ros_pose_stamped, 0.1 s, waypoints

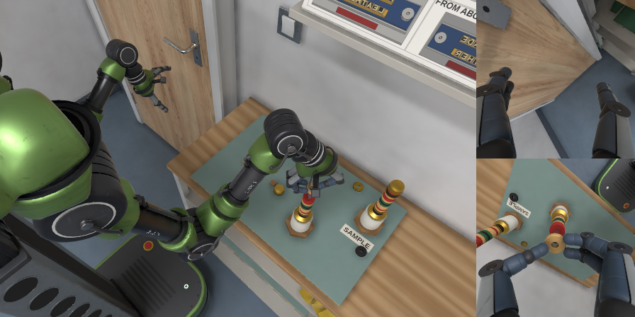R 483 -407 1050, 6 -6 -100, -64 77 -8, 19, tips 0 -18 129, 12 18 131, -12 18 131. L 529 258 917, 64 10 -76, -61 -53 -59, 126, tips 0 75 145, 12 -74 147, -12 -74 147. Base. Camera 80 -552 1775, 39 39 -83, 68 -73 -2
right_pose: {position: {x: 0.4834, y: -0.4068, z: 1.0500}, orientation: {x: -0.339, y: 0.940, z: -0.037, w: 0.017}}
right_gripper: {position: 0.0194}
right_thumb: {thumb_x: 0.0000, thumb_y: -0.0183, thumb_z: 0.1286}
right_index: {index_x: 0.0115, index_y: 0.0183, index_z: 0.1309}
right_middle: {middle_x: -0.0115, middle_y: 0.0181, middle_z: 0.1309}
left_pose: {position: {x: 0.5294, y: 0.2580, z: 0.9175}, orientation: {x: -0.829, y: 0.438, z: -0.279, w: 0.207}}
left_gripper: {position: 0.1261}
left_thumb: {thumb_x: 0.0000, thumb_y: 0.0752, thumb_z: 0.1454}
left_index: {index_x: 0.0115, index_y: -0.0741, index_z: 0.1465}
left_middle: {middle_x: -0.0115, middle_y: -0.0741, middle_z: 0.1465}
base: {forward: 0.0000, left: 0.0000, turn_left: 0.000}

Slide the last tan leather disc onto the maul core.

right_pose: {position: {x: 0.4834, y: -0.4074, z: 1.0427}, orientation: {x: -0.337, y: 0.940, z: -0.031, w: 0.042}}
right_gripper: {position: 0.0046}
right_thumb: {thumb_x: 0.0000, thumb_y: -0.0074, thumb_z: 0.1220}
right_index: {index_x: 0.0115, index_y: 0.0092, index_z: 0.1268}
right_middle: {middle_x: -0.0115, middle_y: 0.0100, middle_z: 0.1269}
left_pose: {position: {x: 0.5300, y: 0.2580, z: 0.9178}, orientation: {x: -0.830, y: 0.439, z: -0.278, w: 0.203}}
base: {forward: 0.0006, left: 0.0005, turn_left: -0.001}
